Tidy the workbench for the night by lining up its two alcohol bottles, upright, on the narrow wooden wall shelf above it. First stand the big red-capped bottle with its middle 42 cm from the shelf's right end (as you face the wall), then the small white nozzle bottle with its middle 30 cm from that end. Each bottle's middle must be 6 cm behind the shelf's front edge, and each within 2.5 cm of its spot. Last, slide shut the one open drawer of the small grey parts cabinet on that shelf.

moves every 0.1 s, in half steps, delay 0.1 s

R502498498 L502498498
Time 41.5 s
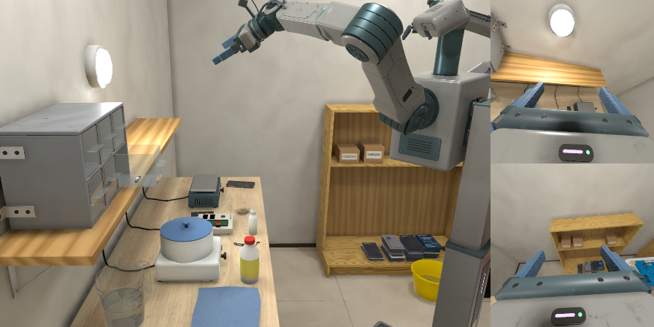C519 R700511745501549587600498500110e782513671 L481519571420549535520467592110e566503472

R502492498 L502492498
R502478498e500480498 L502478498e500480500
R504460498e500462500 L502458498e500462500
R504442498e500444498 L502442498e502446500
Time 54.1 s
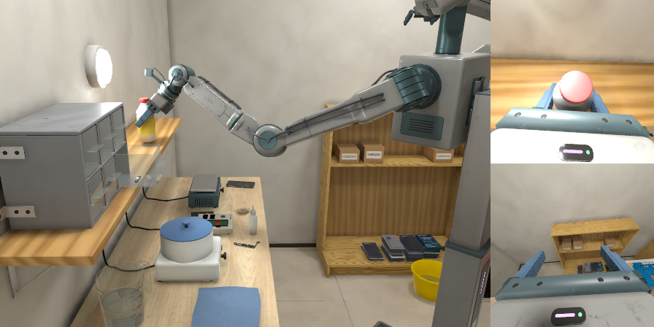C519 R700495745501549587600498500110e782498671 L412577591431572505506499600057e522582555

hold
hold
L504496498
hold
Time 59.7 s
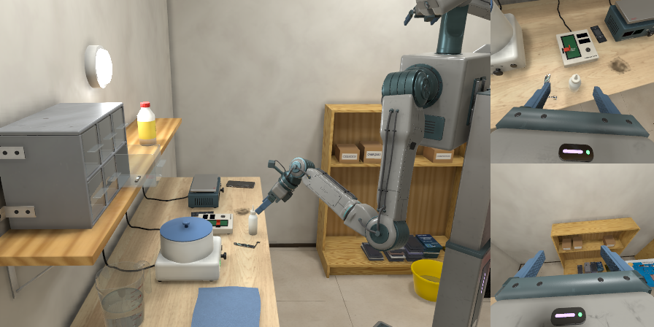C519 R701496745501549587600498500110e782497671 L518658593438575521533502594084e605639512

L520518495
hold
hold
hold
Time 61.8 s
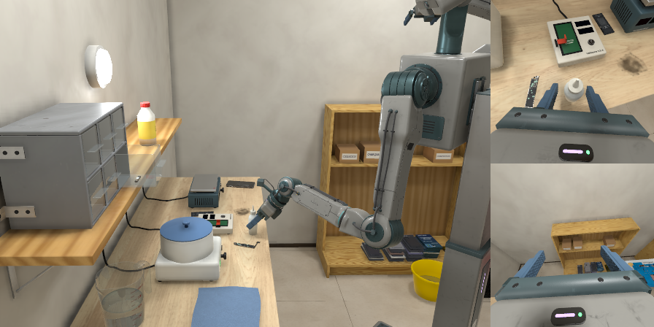C519 R701496745501549587600498500110e782497671 L506676598438575522534500594055e600641518

hold
hold
L500498498500500500476
hold
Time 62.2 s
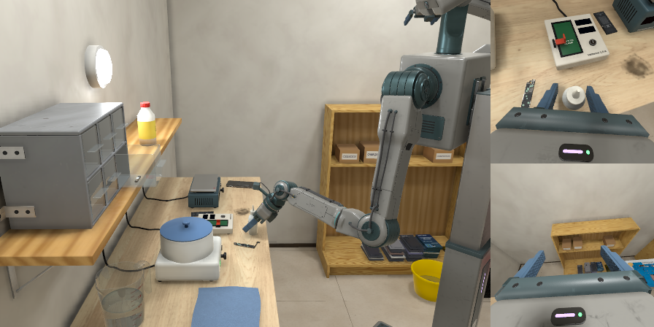C519 R701496745501549587600498500110e782497671 L503679599438575523534500594055e599641520

hold
hold
L500498496500500500496
hold
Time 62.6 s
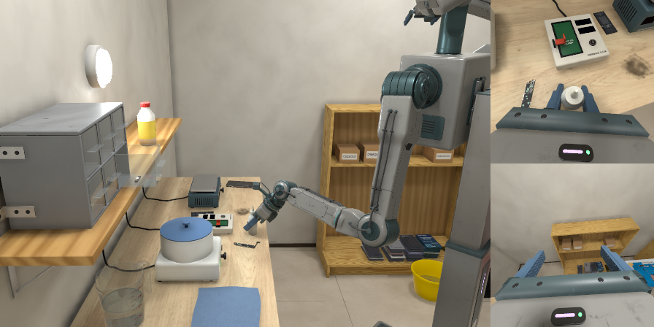C519 R701496745501549587600498500110e782497671 L503679599438575522534500594033e599641520

hold
L500484498
L496468500502498500500
L492442502
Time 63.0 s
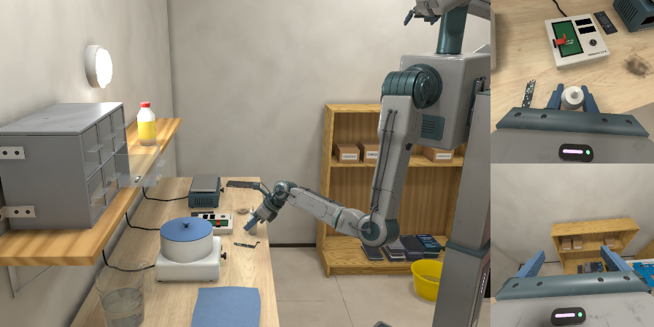C519 R701496745501549587600498500110e782497671 L503678599438575522534500594033e598641520

L488422505
L484398507
L480382511500498500500
L473370515
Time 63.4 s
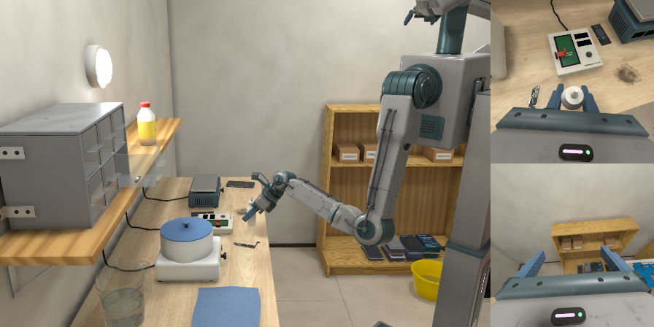C519 R701496745501549587600498500110e782497671 L501665600438575522533499594033e592639520

L469368521500496500500
L459368526
L453372528502494502500
L443376531502494502500
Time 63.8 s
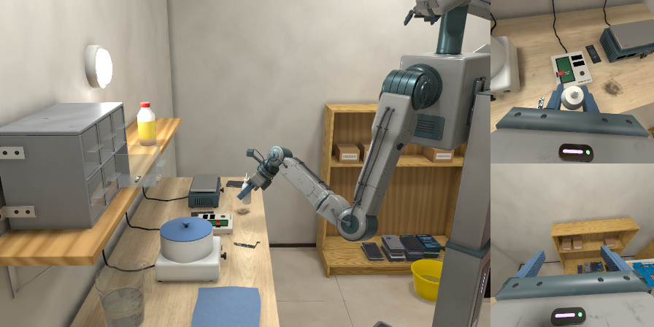C519 R701496745501549587600498500110e782497671 L497646603438575521532499595033e582638525

L437380529502492502500
L429384529500490500500
L423388526500488500500
L413394524500486500500
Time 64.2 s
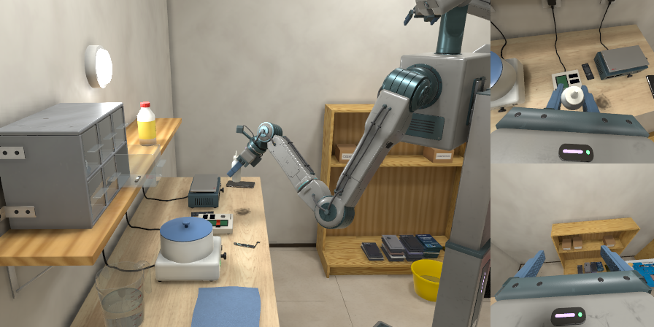C519 R701496745501549587600498500110e782497671 L486626608436575519528499596033e568633536

L407398520500484502500
L403404520498484502500
L401406519498484500500
L401406521498488500500
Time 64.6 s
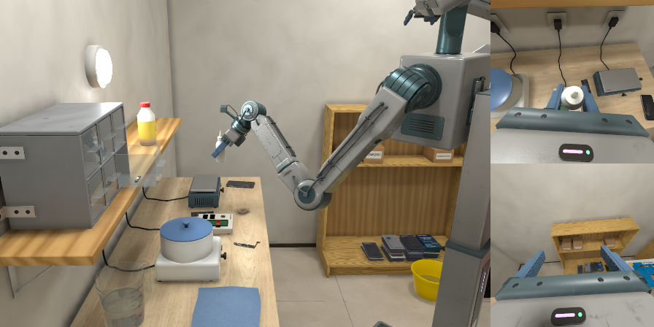C519 R701496745501549587600498500110e782498671 L471609613435575514520499598033e553623550

L403404520500490500500
L405402522500492500500
L407400522
L405400522
